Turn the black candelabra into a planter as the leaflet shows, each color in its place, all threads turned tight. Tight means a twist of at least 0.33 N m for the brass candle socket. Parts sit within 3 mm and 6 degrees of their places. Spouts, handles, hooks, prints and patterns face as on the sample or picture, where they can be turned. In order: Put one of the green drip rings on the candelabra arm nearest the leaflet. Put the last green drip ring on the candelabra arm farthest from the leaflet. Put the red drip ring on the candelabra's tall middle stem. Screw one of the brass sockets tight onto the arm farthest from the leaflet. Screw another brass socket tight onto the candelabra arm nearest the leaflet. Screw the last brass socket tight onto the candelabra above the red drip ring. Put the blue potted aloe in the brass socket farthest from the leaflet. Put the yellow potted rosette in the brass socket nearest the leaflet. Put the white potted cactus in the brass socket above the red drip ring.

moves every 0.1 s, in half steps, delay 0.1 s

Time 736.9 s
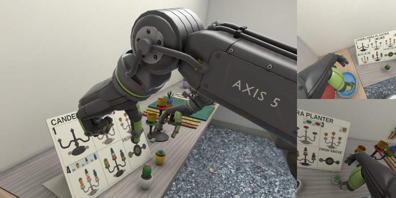C517 R527597467471593477438500579063t515508625i524586626m506586625r490541566l478539560e587544527 L486543346513593535593501464062t515492624i524414626m506415626r490460566l478461560e564519279

R511522506500500500500
hold
hold
hold
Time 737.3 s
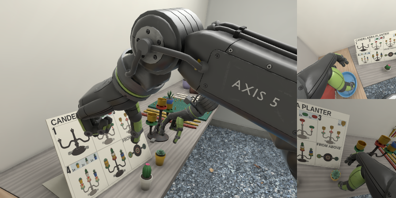C517 R529602468471593477438500578063t515508625i524586626m506586625r490541566l478539560e591547528 L486543346513593535593500464062t515492624i524414626m506415626r490460566l478461560e564519279

hold
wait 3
R497510500
R494522497
R492536494
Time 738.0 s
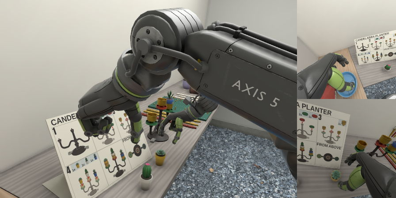C517 R528603468471593477438500579063t515508625i524586626m506586625r490541566l478539560e590547527 L486543346513593535593500464062t515492624i524414626m506415626r490460566l478461560e564519279

R489544491e486518486
R486548488
R486550488
R487544490
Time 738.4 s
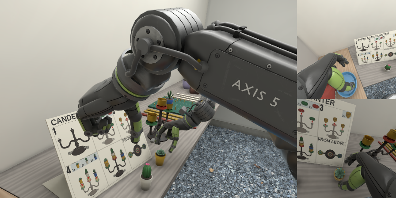C517 R525613466471593477438500579063t515508625i524586626m506586625r490541566l478539560e588551524 L486543346513593535593500464062t515492624i524414626m506415626r490460566l478461560e564519279

R492534491
R494524494
R497516497
R499508499
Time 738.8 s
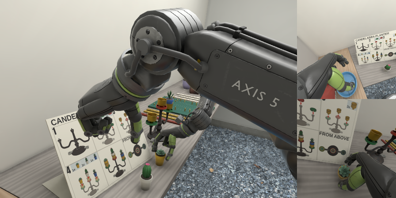C517 R522621464471593477438500579063t515508625i524586626m506586625r490541566l478539560e586556521 L486543346513593535593500464062t515492624i524414626m506415626r490460566l478461560e564519279

hold
hold
Rt500504500i500497500m500495500
hold
Rt500504500i500497500m500495500
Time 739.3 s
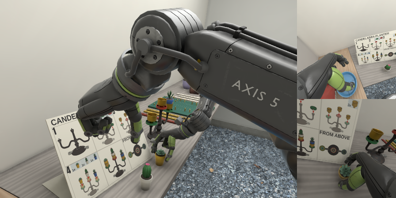C517 R522621464471593477438500579060t515509625i524585626m506584626r490541566l478539560e586557520 L486543346513593535593500464062t515492624i524414626m506415626r490460566l478461560e564519279

Rt500504500i500496500m500495500
Rt500504500i500496500m500495500
Rt500504500i500496500m500495500
Rt500504500i500495500m500495500
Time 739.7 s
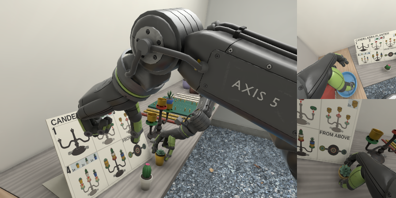C517 R522621464471593477438500579050t515514625i523580626m506577626r490541566l478539560e586557520 L486543346513593535593500464062t515492624i524414626m506415626r490460566l478461560e564519279

Rt500504500i500495500m500495500
Rt500504500i500494500m500495500
Rt500499500i500494500m500499500
Rt500499500i500494500
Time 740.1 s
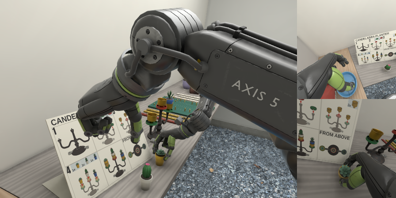C517 R522621464471593477438500579042t515516625i523574626m506573626r490541566l478539560e586557520 L486543346513593535593500464062t515492624i524414626m506415626r490460566l478461560e564519279

Ri500493500
Rt500506499i500498499m500497499
Rt501512499i500497499m500495499r500500498l501501498
Rt501515498m500494498r500500497
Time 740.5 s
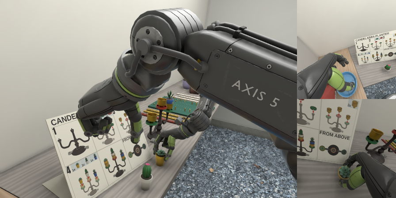C517 R522621464471593477438500579041t515515625i524571626m506572625r490541566l478539560e586557520 L486543346513593535593500464062t515492624i524414626m506415626r490460566l478461560e564519279

Ri499494499l501501497
Rt501511498m500494498r500500497l501500497
Rr500500497
Rl500500498
R501494501r500500497l500500498
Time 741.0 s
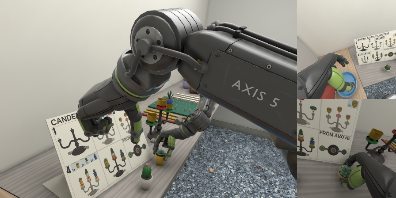C517 R522621464471593477438500579039t515517624i524571626m506572625r490541561l479540556e586557520 L486543346513593535593500464062t515492624i524414626m506415626r490460566l478461560e564519279

R503476503e494486506
R501452504m500494499r500501497l500501498e493476510
R501424510500506500500e494468514
R498404521500512500500e495460515
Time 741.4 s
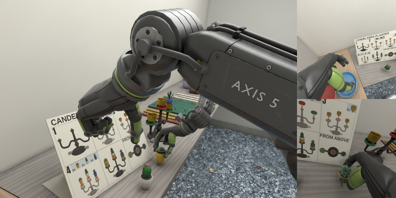C517 R522617464470593477438500579039t515517624i524571626m506572625r490541559l479540554e585554521 L486543346513593535593500464062t515492624i524414626m506415626r490460566l478461560e564519279

R492398535500516500500t501512498r499501498l500501498e500454520
R488400548500518500500t501514498i499493498m500493498e505448526
R484408562500518500500t501515498i499492498e514448526
R481416573501518501500t501516497m500492497r500501499e521452525
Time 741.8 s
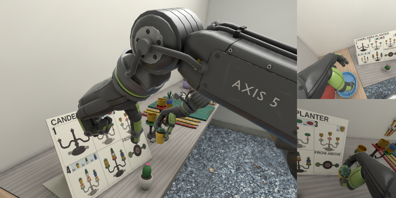C517 R520596471468593480447500585039t515517624i524571626m506571626r490542556l478541551e585545526 L486543346513593535593501464062t515492624i524414626m506415626r490460566l478461560e564519279

R481424582501518501500e528454526
R478432587500518500500e531460523
R477448591500516500500t501511499i499495499m500495499e533466521
R477468591500514500500
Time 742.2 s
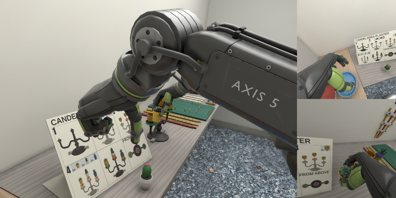C517 R516579488465593484459500591038t515517624i524571625m506571625r490543556l478542551e591535531 L486543346513593535593500464062t515492624i524414626m506415626r490460566l478461560e564519279

R483496572500510500500
R489514546501508501500t501512498
R497514523501504501500
R500506508
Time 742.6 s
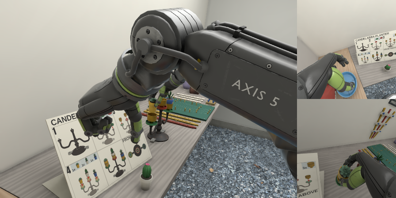C517 R512577503464593487466500594039t515517625i524571625m506571625r490543556l478542551e596532534 L486543347513593535593500464062t515492624i524414626m506415626r490460566l478461560e564519279

hold
hold
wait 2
R503498497
hold
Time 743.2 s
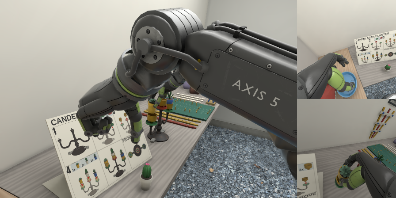C517 R511578504464592488467500594039t515517624i524571625m506571626r490543556l478542551e597533534 L486543347513593535593500464062t515492624i524414626m506415626r490460566l478461560e564519279

hold
hold
R503500500
R506504500
R507506499
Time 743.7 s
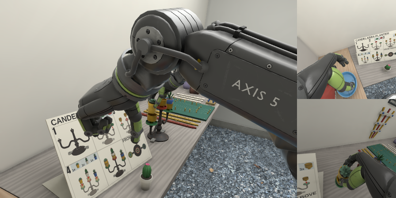C517 R511578504464592488467500594039t515517624i524571625m506571626r490543556l478541551e597533534 L486543346513593535593500464062t515492624i524414626m506415626r490460566l478461560e564519279

R506508500
R503510500
R503510500
R503508500
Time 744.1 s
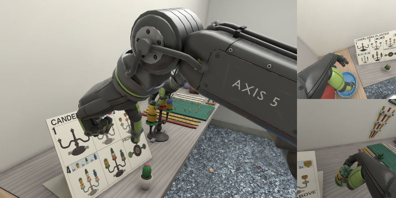C517 R512580503464592488467500594039t515517624i524571625m506571626r490543556l478541551e597534533 L486543347513593535593500464062t515492624i524414626m506415626r490460566l478461560e564519279

R503508500
R503510500
R503510500
R501508501
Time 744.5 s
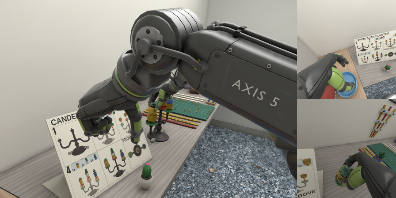C517 R512583503464593488467500594039t515517624i524571625m506571626r490543556l478541551e597535533 L486543347513593535593500464062t515492624i524414626m506415626r490460566l478461560e564519279

R501508501
R503510500
R503510500m500494498
R503508500
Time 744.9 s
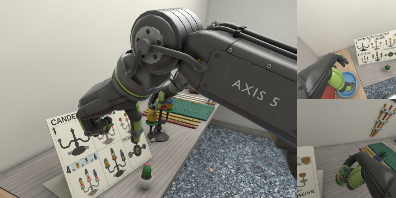C517 R512585503464592488467500594039t515517624i524571625m506571626r490543556l478541551e597536533 L486543347513593535593500464062t515492624i524414626m506415626r490460566l478461560e564519279

R503508500
R501506501
R503504500499500499500
R503504500t500514498i499493499m500493498
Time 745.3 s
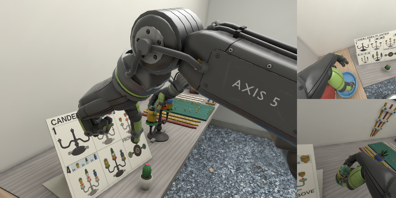C517 R512587503464592488467499594039t516517624i524571625m506571625r490543556l478541551e597537533 L486543346513593535593501464062t515492624i524414626m506415626r490460566l478461560e564519279

Rt500515498
R501498501500500500500t500516498i499492499m499492498
hold
hold
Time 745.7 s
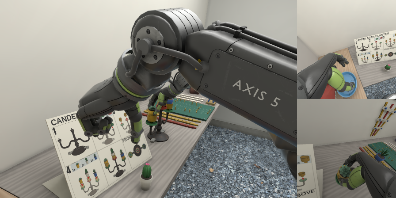C517 R512587503464592487467500594039t516517624i524571626m506571625r490543556l478541551e597537533 L486543346513593535593501464062t515492624i524414626m506415626r490460566l478461560e564519279

R503500500t500516497
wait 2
Rt500514498i499493498m500493498
Rt500506499i500497499m500497499
Rt500499500i500501500m500501500
Rt500497500i500503500m500503500
Rt500496500i500505500m500504500
Rt500490500i500514500m500512500r500498502l500499502
Rt499494500i500511500m500510500r500498506l501498505
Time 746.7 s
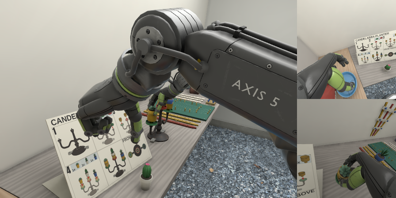C517 R512587503464593487467500594044t516514625i524574626m506574625r490543556l478541551e597537533 L486543347513593535593500464062t515492624i524414626m506415626r490460566l478461560e564519279

Rt499498500i500506500r500499505l500499504
Rm501502500r500499503
Rr500500505l500500502
hold
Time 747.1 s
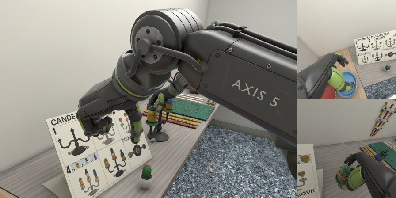C517 R512587503464593487467500594059t515509625i524584626m506583625r490541561l478540555e597537533 L486543346513593535593500464062t515492624i524414626m506415626r490460566l478461560e564519279

Rr500500504
Rr500500502l500500502
Rt500498500i500502500m500502500
R508484503
R517464506l501500501
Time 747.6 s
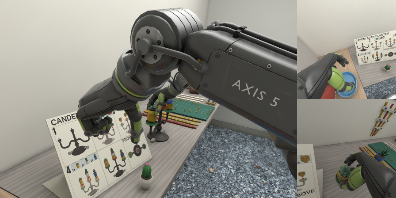C517 R512587503464593487467500594059t515510625i524584626m507584625r490540566l478540558e597537533 L486543346513593535593500464062t515492624i524414626m506415626r490460566l478461560e564519279

R524440502500498500500
R530422491500494500500
R522436457499486501500l500499501
R506468417499476501500e468490492
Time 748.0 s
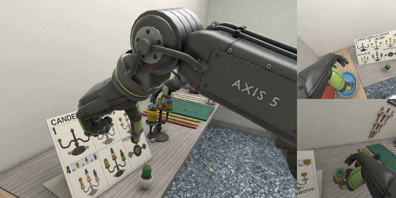C517 R516575503464592487465500594062t515508625i524585626m507585625r490540566l479540559e600532535 L486543347513593535593500464062t515492624i524414626m506415626r490460566l478461560e564519279

R494492395500466500500e449506482
R488502392500462500500e447510479
R490508397499462501500
R491508401499462501500
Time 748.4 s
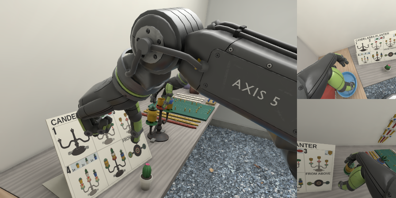C517 R516572482468592479445500584062t515508625i524585626m507585625r490540566l478539560e592532532 L486543346513593535593500464062t515492624i524414626m506415626r490460566l478461560e564518279

R494510406499462501500
R491514409499462501500
R489520411499462501500e460516472
R489528411499462501500e460516469
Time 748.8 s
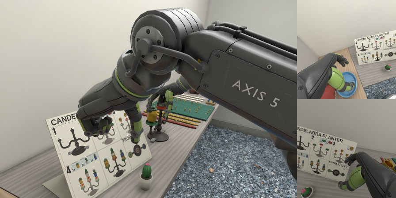C517 R513575461475592470424500565062t515508625i524585626m507585625r490540566l478539560e582536526 L486543346513593535593501464062t515492624i524414626m506415626r490460566l478461560e564519279

R492542414499462501500e465522470
R493556418497462503500e472532468
R494570431497464503500
R496582443497466500500
